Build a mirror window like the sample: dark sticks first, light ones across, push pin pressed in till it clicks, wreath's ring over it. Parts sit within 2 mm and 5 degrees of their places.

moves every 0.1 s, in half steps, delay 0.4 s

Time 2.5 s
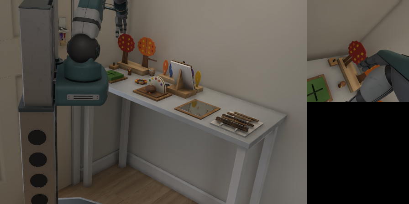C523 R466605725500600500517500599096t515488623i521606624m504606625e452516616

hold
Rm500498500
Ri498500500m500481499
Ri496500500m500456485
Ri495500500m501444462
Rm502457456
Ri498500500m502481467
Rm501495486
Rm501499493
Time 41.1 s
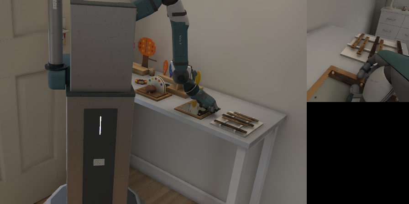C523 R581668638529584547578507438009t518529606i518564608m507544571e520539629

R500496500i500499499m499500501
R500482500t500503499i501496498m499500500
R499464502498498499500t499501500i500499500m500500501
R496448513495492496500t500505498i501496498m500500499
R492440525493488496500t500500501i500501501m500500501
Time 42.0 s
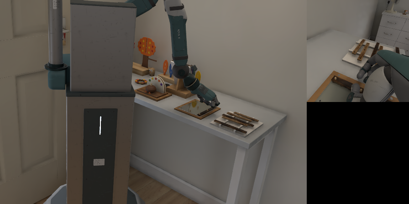C523 R581659640528584545581504442004t518533605i518561607m506543573e514531630

hold
hold
hold
B497500503
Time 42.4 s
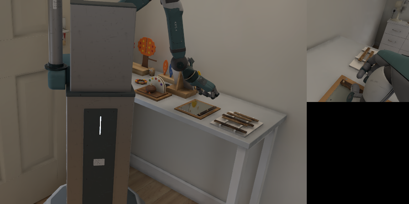C523 R579654644528585545585500447007t518531607i518563608m506543574e510527632

B493500507
B487500512
B481500517
B476500522
B471499526
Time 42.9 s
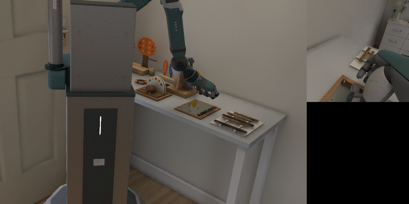C523 R579654644528585545585500447007t518531607i518563608m506543574e511527631

R500500500 B466499531
B460499535
B455499539
R500500500 B451498544
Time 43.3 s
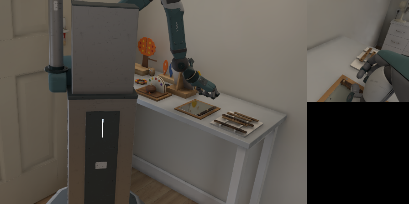C523 R580654643525585546588500452007t518531607i518563608m506543574e511527626

B447498550
B443497553
R500500500 B440497555
B436497558
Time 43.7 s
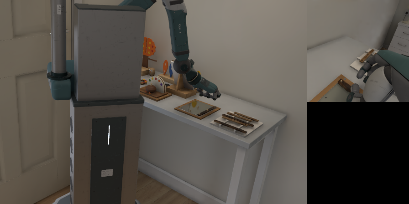C523 R580654639520585549592500461007t518531607i518563608m506543574e514527615

B433496561
B430496565
B428495566
B426495567
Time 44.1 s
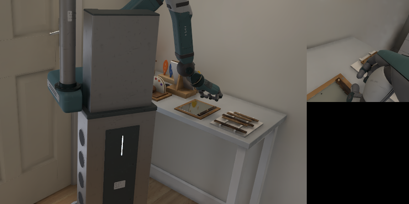C523 R581654636512585551597500476007t518531607i518563608m506543574e520527601

B424495569
B423495569
B422494572
B421494573
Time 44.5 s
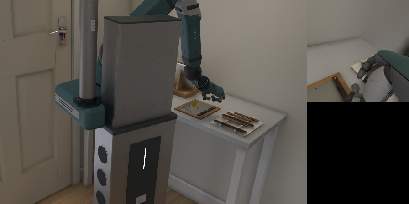C523 R583654631501585553600500497007t518531607i518563608m506543574e530527585

B421494570
B422495569
B423495569
B423495570
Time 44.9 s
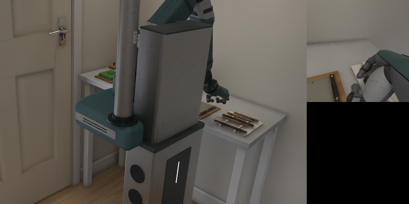C523 R586654627491585552599500516007t518531607i518563608m506543574e544527571

B425494569
B427495567
B430495562
B433495560
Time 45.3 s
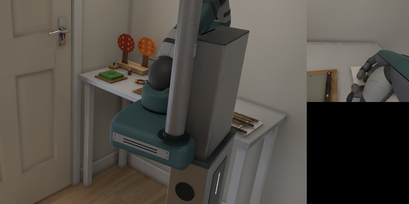C523 R590654623481585549594500535007t518531607i518563608m506543574e561527560

B435496558
B438496553
B442497550
B446497547
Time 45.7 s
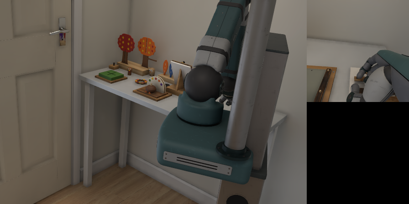C523 R595654620471585544584500555007t518531607i518563608m506543574e577527553

B450497542
B455498538
R500500500 B460498533
B465499528
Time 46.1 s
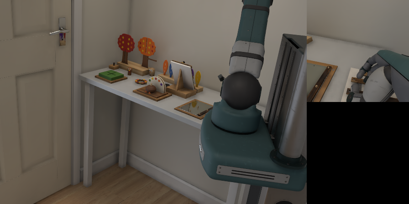C523 R599654619464585539574500567007t518531607i518563608m506543574e592527549

B469499524
B474499519
B480499514
R500500500 B486499510
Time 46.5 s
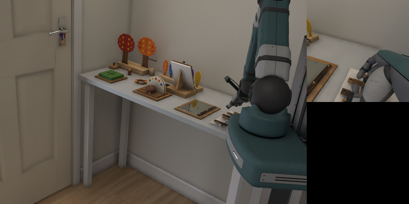C523 R601654618460585535567500574007t518531607i518563608m506543574e603527548

B491500506
hold
hold
hold
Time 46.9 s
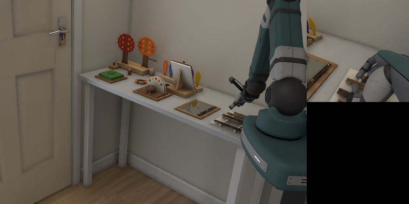C523 R604654618458585533562500578007t518531607i518563608m506543574e609527548

hold
hold
hold
hold
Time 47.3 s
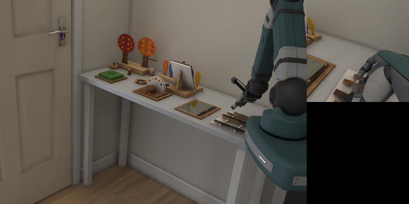C523 R605654618458585533562500578007t518531607i518563608m506543574e610527548

hold
hold
R503514492507498498500
R508528484513496494500
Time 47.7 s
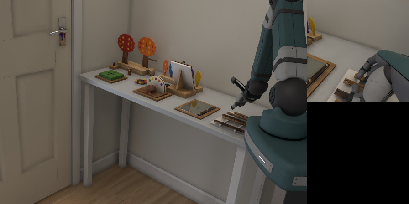C523 R605654618458585532562500579007t518531607i518563608m506543574e610527548

R511542478518496491500
R512548477520496490500
R508544484
R503534491505498497500
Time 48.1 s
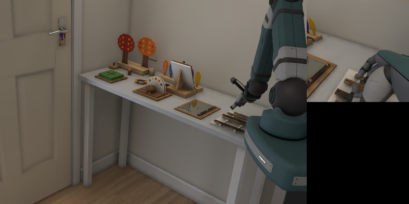C523 R605655617459584535561497579007t518531607i518563608m506543574e610530551

R496518492
R492506491
R492500491500498500500
R494496492t499498501
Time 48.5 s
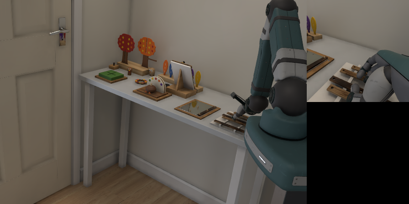C523 R607665614463583542559486580007t518531607i518563608m506543574e611540559

R497494495495500503500t498497501
R501494503492502504500
R503496505490504505500t500499500
R505498504490504505500
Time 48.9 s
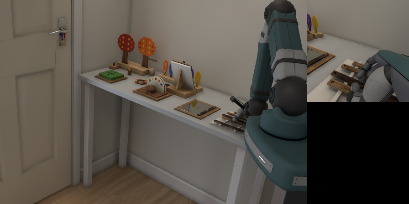C523 R606665612463583542558485580006t519532606i518563608m506543574e611540559

R505500504490504505500t501501500
R505500504490504505500t500501500
R503506503490504505500
R503510503492504504500
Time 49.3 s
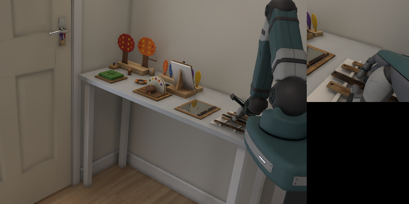C523 R606664612461584538560491580008t517530607i518563608m506543574e611537557

R501510503
R502506501
hold
Rt500504500i500495500
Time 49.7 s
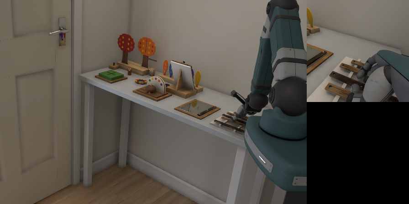C523 R607665613459585534563499578007t518531607i518563608m506543574e611536556

R500502500
Ri500495500
Rt499502500i500495500
Rt499498500i500498499
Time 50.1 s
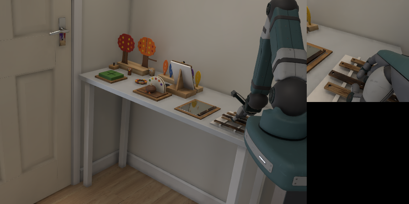C523 R607666613459585533563500578007t518531606i518563608m506543574e611536556

Rt500501498i501496497m500500498
Rm500500497
R500500500t500504498i501496498m500500497
R500498500t500503499m500500497
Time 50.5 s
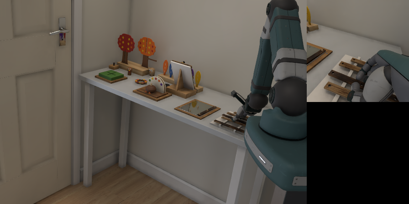C523 R607666613459585533563500578002t518534607i518559609m506543574e611536556

Rt499501499i500497499m500500497
R500498500m500500497
hold
hold
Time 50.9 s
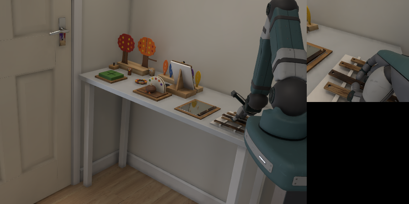C523 R607666613459585533563500578002t518534606i519558608m506543571e611536556

R500484500
R501468503497500501500
R506456508495504503500
R511456518492508506500
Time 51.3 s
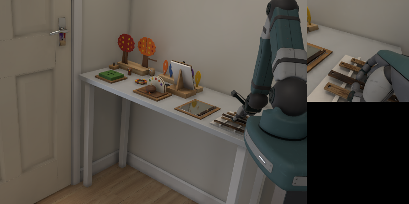C523 R607666613459585533563500578002t518534606i518558608m506543568e611536556

R515474530489512509500
R517498537485514512500
R517508533488512511500
R513508523491510508500
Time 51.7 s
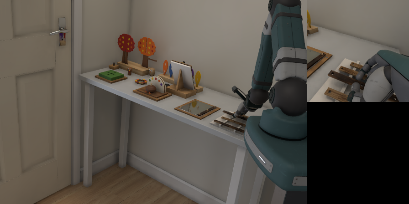C523 R608659614459585532564502577002t518534606i518558608m506543568e611530551

R507504511
R503502505497502501500
hold
hold
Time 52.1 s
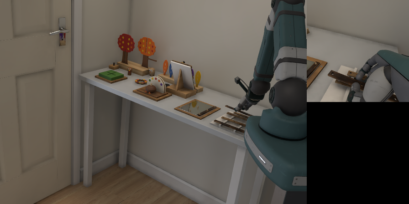C523 R611658621455585529570513570002t518534606i518558608m506543568e613530551

hold
B502500498
B507500494
B512500490
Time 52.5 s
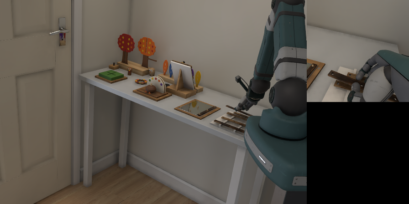C523 R611659622455585528571516568002t518534606i518558608m506543568e613530551

B518500486
B523500483
B527500478
R500500500t501501500 B532499474
B537499470
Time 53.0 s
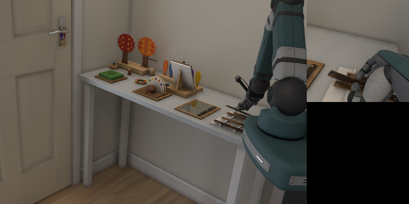C523 R610659622455585529573516567002t518534606i518558608m506543568e610530551

B542499468
B546499465
B550498460
R503498499 B554498456
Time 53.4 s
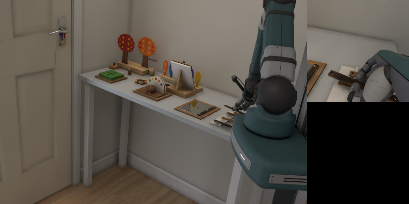C523 R608659621457585532577516562002t518533606i518558608m506543568e602530551

B557498454
B561497451
B563497448
B566497447
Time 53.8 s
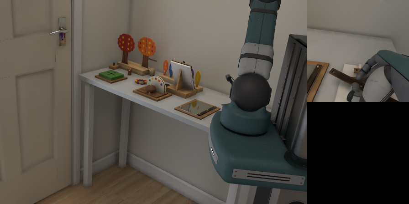C523 R603659621461585536583516553002t519533607i518558608m506543568e588530552

B570496446
B573496442
B574496441
B575496441
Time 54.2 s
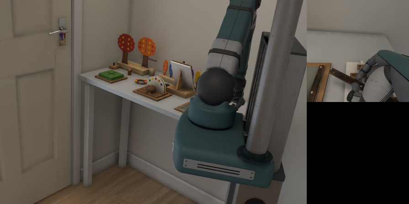C523 R596659622467585541590516541002t519533607i518558608m506543568e572530555

B577495438
B578495438
B579495437
B579495439
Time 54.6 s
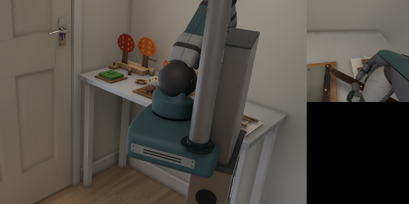C523 R588659623474585546596516525002t519533607i518558608m506543568e553530562

B579495438
B578495439
B578495439
B577495439
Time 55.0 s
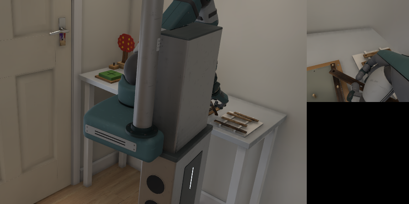C523 R581659627483585550599516507002t519533607i518558608m506543568e535530573

B576495440
B574495442
B572495444
B570496446
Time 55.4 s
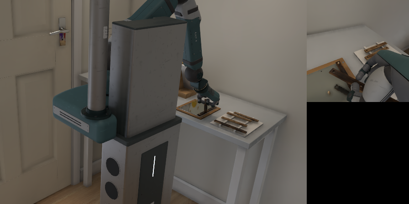C523 R574659632492585553598516489002t519533607i518558608m506543568e519530587

B567496449
Rt499502499 B564496452
B561497454
B557497458
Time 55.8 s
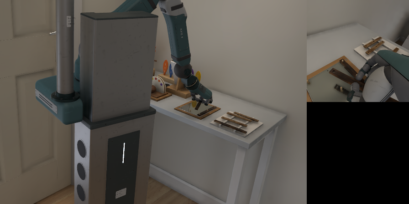C523 R568659638503585553594515471002t519533607i518558608m506543568e507530602

B554498460
B550498464
B545498468
B540499470
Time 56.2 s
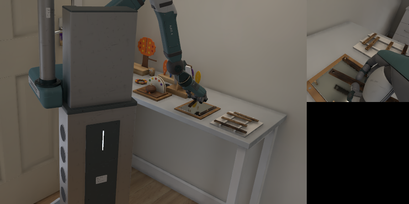C523 R564659643509585552590516459002t518533607i518558608m506543568e498530617

B536499475
R500500500 B532499479
B528499481
R499500502 B522500486
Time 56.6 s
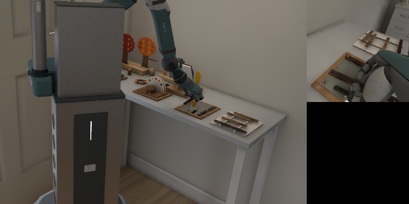C523 R562659647515585551584515449002t518533607i518558608m506543568e494530629

B517500490
B512500492
B507500494
hold
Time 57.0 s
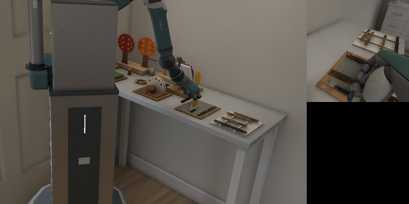C523 R561659651519585550581516443002t518533607i518558608m506543568e491530637

hold
hold
hold
hold
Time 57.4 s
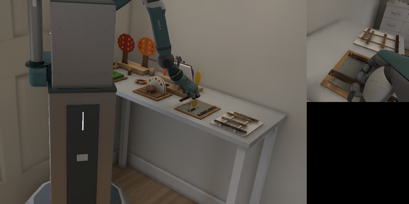C523 R560659653520585549580516442002t518533607i518558608m506543568e491530639

hold
hold
hold
R518506489498502499500
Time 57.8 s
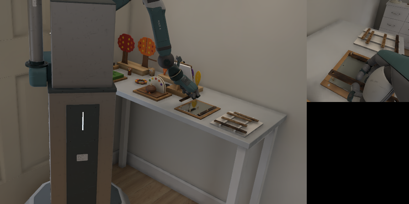C523 R560659653520585549580516442002t518533607i518558608m506543568e491530639

R539514479
R552520471497504497500
R552524469
R537526478499502497500
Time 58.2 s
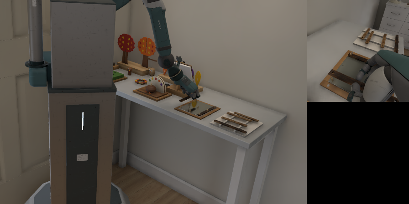C523 R561659652520585549579515441002t518533607i518558608m506543568e491531639

R516528489
R504526495
R501522496
R501514498
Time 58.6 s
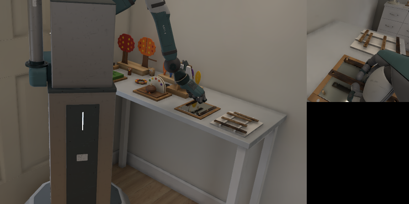C523 R571664647522585547578513439002t518533607i518558608m506543568e497537636

R500506500500500500500
hold
hold
Rt500501499i500499500
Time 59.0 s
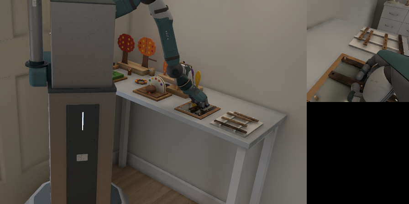C523 R572668646522585547578513439002t518533607i518558608m506543568e499541636

Rt501500500i500499500
Rt500498500i500502500
Rt500495501i500505500
Rt499495500
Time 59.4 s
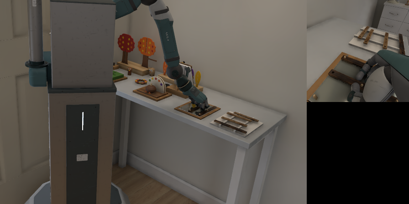C523 R572669646522585547578513439002t518533607i518558608m506543568e500541636

Rt499498500i499505500m500500503
Rm500500504
hold
hold
